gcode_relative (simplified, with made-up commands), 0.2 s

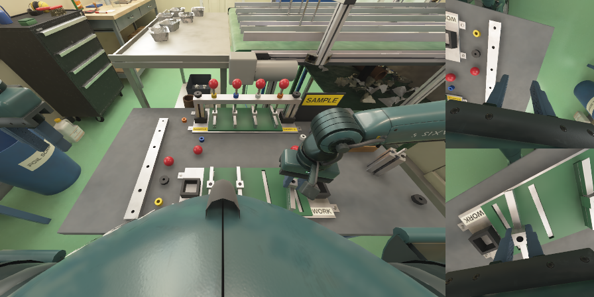R 288 -195 88, 0 -1 -100, 22 97 -1, 21. L 310 370 231, 0 0 -100, 0 100 0, 41. Base. Head 0 52. Camera 105 0 478, 62 0 -78, 0 -100 0

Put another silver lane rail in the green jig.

T1 G91 G1 X8.1 Y35.9 Z-10.9 A0.4 B0.1 C9.5 S0.2
